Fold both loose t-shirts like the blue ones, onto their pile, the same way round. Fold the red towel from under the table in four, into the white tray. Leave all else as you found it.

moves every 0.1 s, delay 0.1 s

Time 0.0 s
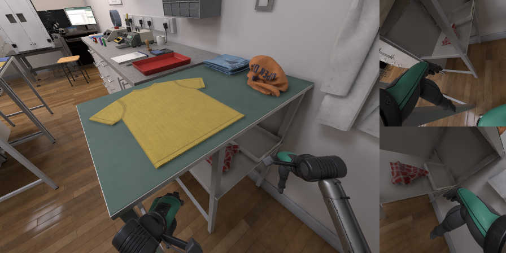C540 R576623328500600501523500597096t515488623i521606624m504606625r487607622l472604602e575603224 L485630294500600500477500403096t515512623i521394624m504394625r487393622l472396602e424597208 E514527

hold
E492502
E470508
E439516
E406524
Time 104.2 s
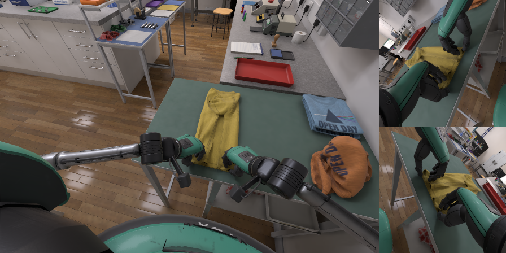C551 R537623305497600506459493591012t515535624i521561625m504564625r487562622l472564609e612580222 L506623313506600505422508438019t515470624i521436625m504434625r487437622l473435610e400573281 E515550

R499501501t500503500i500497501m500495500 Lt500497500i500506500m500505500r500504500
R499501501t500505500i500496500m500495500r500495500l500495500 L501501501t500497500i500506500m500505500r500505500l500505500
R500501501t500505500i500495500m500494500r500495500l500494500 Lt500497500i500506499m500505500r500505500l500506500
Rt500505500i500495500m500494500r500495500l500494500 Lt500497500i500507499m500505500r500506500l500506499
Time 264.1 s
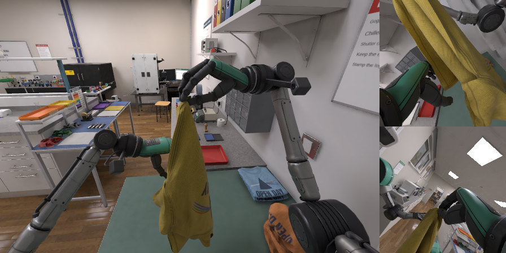C525 R503519330423561480441421485000t517545621i518560627m504558626r487551621l472553610e570575298 L493579347541590517416544467066t515494625i521412625m504413625r487412622l473414610e419589271 E495525

hold
hold
hold
hold
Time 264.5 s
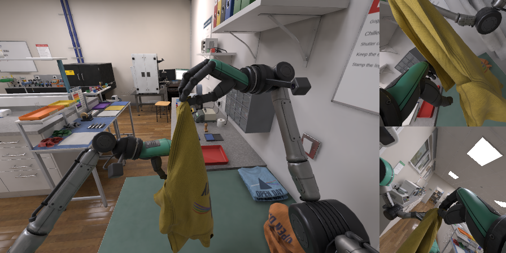C525 R503519330423561480441421485000t517545621i518560627m504558626r487551621l472553610e570575298 L493579345541590517416544467066t515494625i521412625m504413625r487412622l473414610e418590269 E495525

hold
hold
hold
L500500500
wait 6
L500499498
L499500496
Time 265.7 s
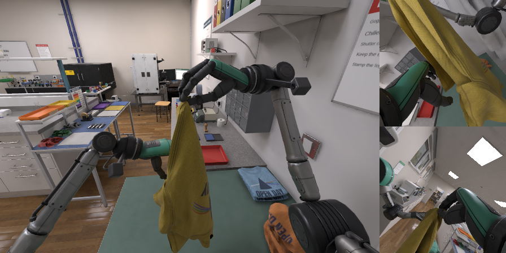C525 R503519330423561481441421485000t517545621i518560627m504558626r487551621l472553610e570575298 L493579345541590517416544468066t515494625i521412625m504413625r487412622l473414610e418590270 E495525

L499500497
hold
hold
hold
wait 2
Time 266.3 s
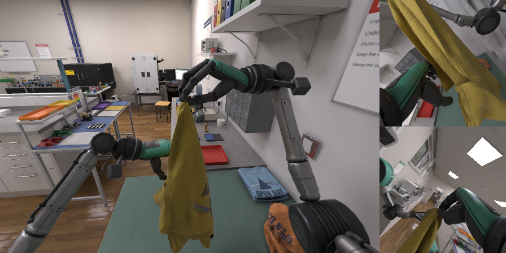C525 R503519330423561480441421485000t517545621i518560627m504558626r487551621l472553610e570575298 L493579344541590517416544468066t515494625i521412625m504413625r487412622l473414610e418590269 E495525

Lt500496500i500504500m500504500r500505500l499500499
Ll499500499
Ll499500499
Lt500496500i500502500r500505500l499502498
Lt500499500i500501500r501500500l499496499
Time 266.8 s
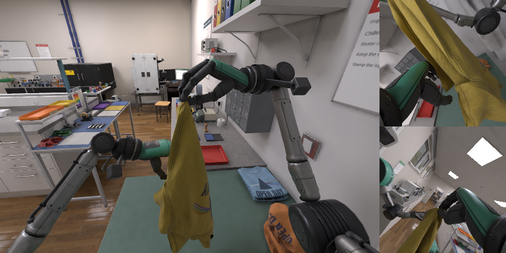C525 R503519330423561481441421485000t517545621i518560627m504558626r487551621l472553610e570575298 L493579344541590517416544468059t515490625i521416625m504416625r487417622l473417611e418590269 E495525

Lt500497500i500502500m500501500r500503500l500500498
Lt500489499i500506500m500504500r500504500l500503499
Lt500497500i500504500m500504500r500502500l500502499
Lt500492499i500505500m500504500r500505500l500504500
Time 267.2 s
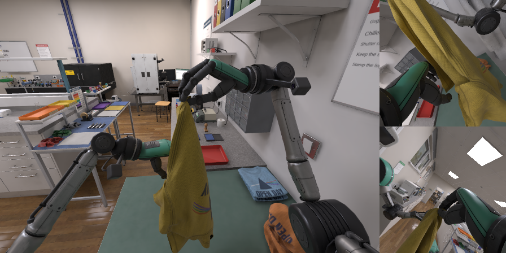C525 R503519330423561481441421485000t517545621i518560627m504558626r487551621l472553610e570575298 L493579344541590517416544468049t515483624i521420625m504419625r488421622l473419609e418590269 E495525

Lt500503500i500499500m500501500r500499500l500499500
Lt500499500i500503500m500504500r500503500l500503500
Lt500494500i500504500m500502500r500505500l500505500
Lt501485498i500509499m500504499
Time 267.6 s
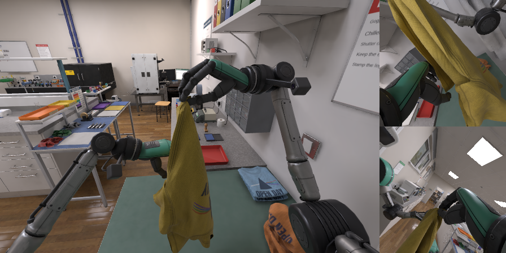C525 R503519330423561481441421485000t517545621i518560627m504558626r487551621l472553610e570575298 L493579344541590517416544468045t515482624i521423626m504423625r488423622l472421609e418590269 E495525

Lt499500500i500501500m500502500r500501500l500501500
Lt499501500i500502500m500505500r500502500l500502500
Lt499504501l500502500
Lt500494500i500504500m500500499r500504500l500505500
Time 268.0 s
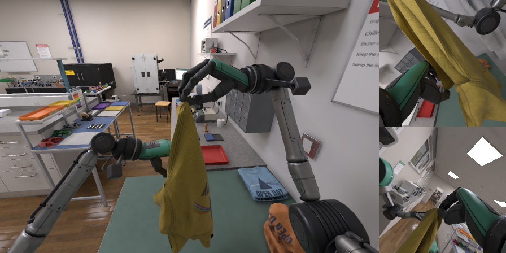C525 R503519330423561481441421485000t517545621i518560627m504558626r487551621l472553610e570575298 L493579344541590517416544468035t515477624i521428625m504427625r488427622l472425609e418590269 E495525

Lt501484496i500509498m500502499r500504500l500504500
Lt502474492i500514497m500505499r500504500l500504500
Lt503476491i500513496m500507498r500504500l500503500
Lt502483493i500510497m500507498r500504500l500504500
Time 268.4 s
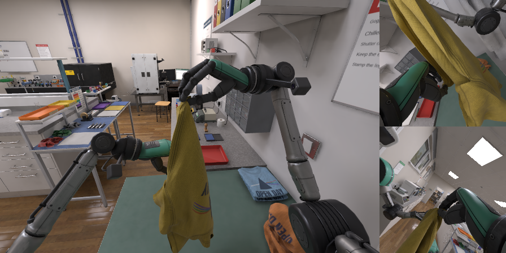C525 R503519330423561481441421485000t517545621i518560627m504558626r487551621l472553610e570575298 L493579344541590517416544468003t517455618i521440623m504432624r488433622l472430609e418590269 E495525

Lt501490496i499508498m500506499r500504500l500504500
Lt501490496i499509498r500503500l500504500
Lt501489496i499511497m500503500r500503500l500503500
Lt502488495i500512496m500504500r500504500l500504500
Lt502487495i500513496
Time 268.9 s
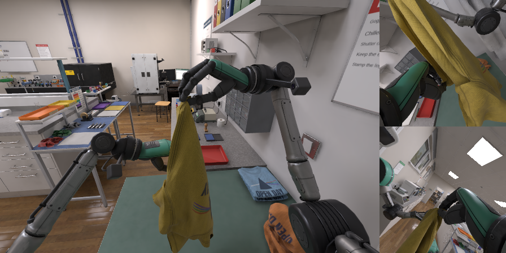C525 R503519330423561481441421485000t517545621i518560627m504558626r487551621l472553610e570575298 L493579344541590517416544468000t516453619i520440624m504439623r488438622l472436609e418590269 E495525

Lt502486494i500514496m500504500r500503500l500503500
Li499515495r500502500l500502500
Lt502485493i499516495m500503500r500503500l500503500
Lt502484492i499517494m500503499r500503500l500503500
hold
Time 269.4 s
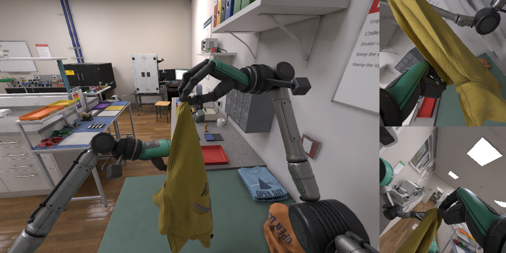C525 R503519330423561481441421485000t517545621i518560627m504558626r487551621l472553610e570575298 L493579344541590517416544468000t517452620i522439625m504443623r488442622l472440609e418590269 E495525

Li498518493m500503499r500502500l501502500
Lt502483492
hold
Li499519493r500501500l500501500
Lt502483491m501503499
Lr500501500l500501500
Lt502482491r500501500l500501500
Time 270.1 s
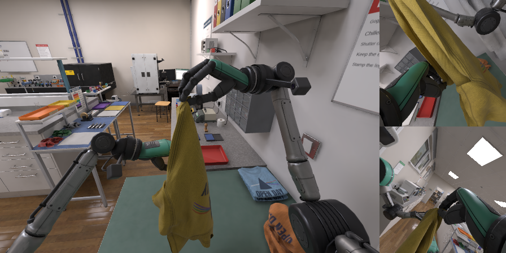C525 R503519330423561481441421485000t517545621i518560627m504558626r487551621l472553610e570575298 L493579344541590517416544468000t517452620i523439626m504445623r488445622l473443609e418590269 E495525

Lm500503499
Li497520493r500501500
Ll500501500
Lt502481490m500504499r500501500
Li498521492r500501500l500501500
Lr500501500l500501500
Lt502480489r500501500
L499499500m500504498l500501500
R504500501500501500500 L493495500500497500500r500501500
R508500504 L485490500500494499500
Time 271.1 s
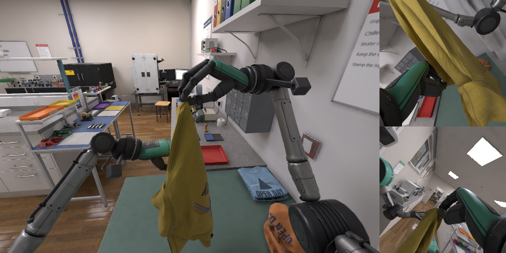C525 R503519330423561481441421485000t517545621i518560627m504558626r487551621l472553610e570575298 L493578344541590517417544467000t516452621i522440626m504446623r488448622l472446609e418590269 E495525

R509499505500501500500 L481488500500493499500
R509499504500502500500 L481488500501493499500
R510499504500502500500 L481488500501493499500
R510500505500502500500 L481487500500493499500
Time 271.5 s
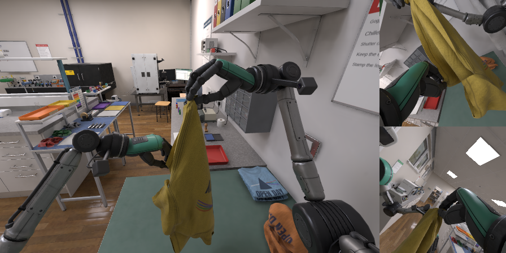C525 R508519332423561483440421487000t517545621i518560627m504558626r487551621l472553610e572575298 L485573344540589522421546459000t516452621i522440626m504446623r488449622l472446609e414590266 E495525

R509500505500502500500 L481487500500492499500
R509500505 L481488500500492499500
R510500505500501499500 L482484498501492499500
R510501505500502499500 L484479496501493500500
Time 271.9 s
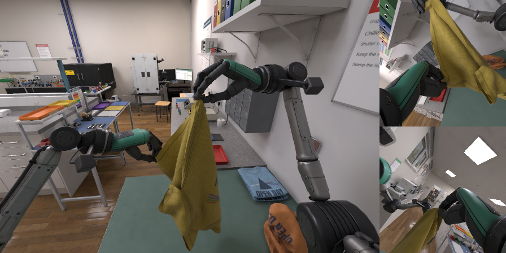C525 R512520335423561484440421489000t517545621i518560627m504558626r487551621l472553610e574574298 L475566344539588528428548449000t516452621i522440626m504446623r488449622l472446609e408588263 E495525

R509502505501502499500 L485478495501493500500
R509503504501502499500 L486477495501492499500
R509502504500502499500 L486477495500492499500
R510502505500502499500 L485477495500492499500
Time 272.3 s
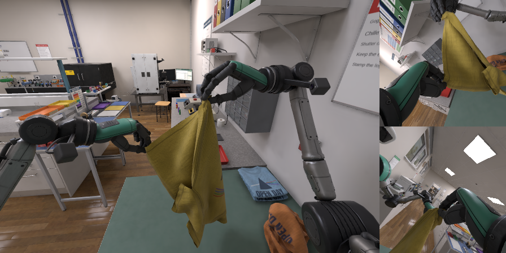C525 R516521337423562487438422490000t517545621i518560627m504558626r487551621l472553610e576574298 L469558343536587533434549443000t516452621i522440626m504446623r488449622l472446609e405586262 E495525

R510502505500502498500 L485477494501492499500
R509502505 L486478494501492499500
R507502504500501499500 L489478495501493500500
R506502503500502499500 L493478495500494500500
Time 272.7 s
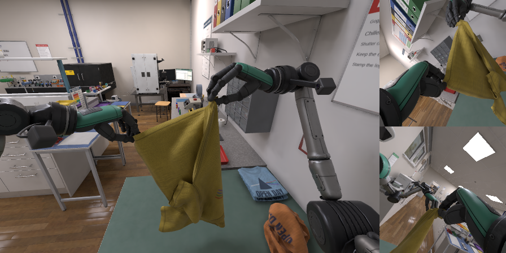C525 R520522339424564489437423491000t517545621i518560627m504558626r487551621l472553610e578574297 L463548340533586538442551436000t516452621i522440626m504446623r488449622l472446609e402582262 E495525

R505502502500502499500 L495478495500494500500
R505502502501502499500 L495478494501494500500i498521492
R505502502501502499500 L495478494501494499500
R505502502500502499500 L495478494501494499500t503479489
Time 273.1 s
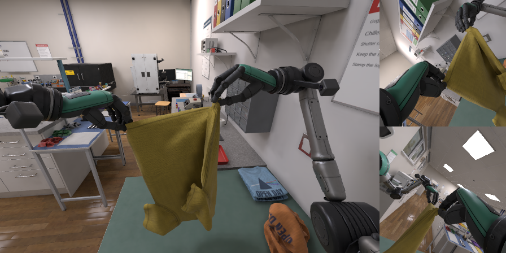C525 R522523341425565492435424493000t517545621i518560627m504558626r487551621l472553610e580574297 L460537338530586542450551431000t515452621i520440627m504447623r488449622l472446609e399576265 E495525

R504501502500502499500 L495479494501494500500
R505501503 L495479494501494500500
R505502503500502499500 L496478495501494499500
R505502502 L496479495501494499500
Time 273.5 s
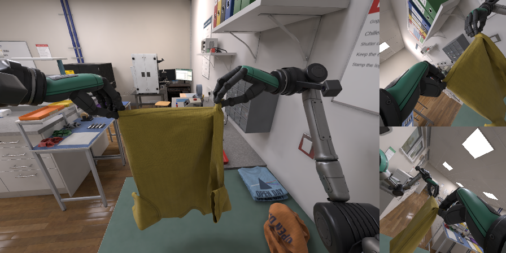C525 R524524342425566494434425495000t517545621i518560627m504558626r487551621l472553610e581574296 L458528335526585546457553427000t515452621i520440627m504446623r488449622l472446609e398570268 E495525

R504501501500501499500 L497486496
L498495498500499500500
R500499500
hold
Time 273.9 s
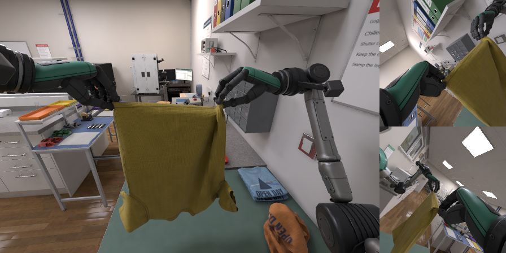C525 R525524342426567494433426495000t517545621i518560627m504558626r487551621l472553610e582574296 L457524335525585547459553426000t515452621i520440627m504446623r488449622l472446609e397568270 E495525

hold
hold
hold
hold
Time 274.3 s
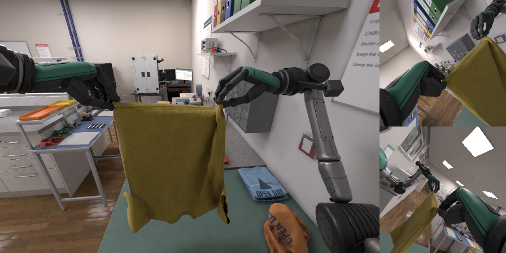C525 R525524342426567494433426495000t517545621i518560627m504558626r487551621l472553610e582574296 L457524335525585547459553426000t515452621i520440627m504446623r488449622l472446609e398568270 E495525

hold
hold
hold
L500499500
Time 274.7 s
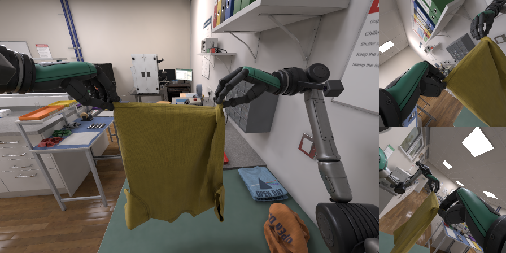C525 R525524342426567494433426495000t517545621i518560627m504558626r487551621l472553610e582574296 L457524335525585547459553426000t515452621i520440627m504446623r488449622l472446609e398568270 E495525

hold
hold
hold
hold
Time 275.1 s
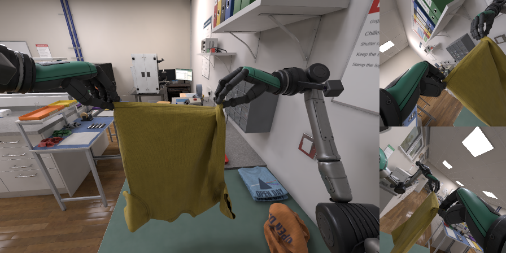C525 R525524342426567494433426495000t517545621i518560627m504558626r487551621l472553610e582574296 L457524335525585547459553426000t515452621i520440627m504446623r488449622l472446609e398568270 E495525

hold
hold
hold
hold
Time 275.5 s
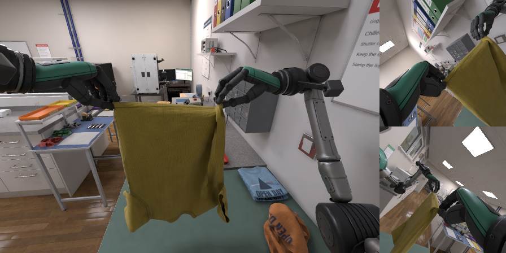C525 R525524342426567494433426495000t517545621i518560627m504558626r487551621l472553610e582574296 L457524335525585547459553426000t515452621i520440627m504446623r488449622l472446609e398568270 E495525

hold
hold
hold
hold
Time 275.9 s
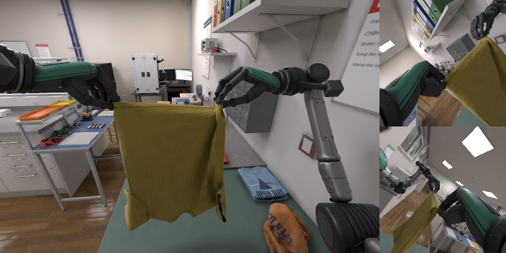C525 R525524342426567494433426495000t517545621i518560627m504558626r487551621l472553610e582574296 L457524335525585547459553426000t515452621i520440627m504446623r488449622l472446609e398568270 E495525

hold
hold
hold
hold
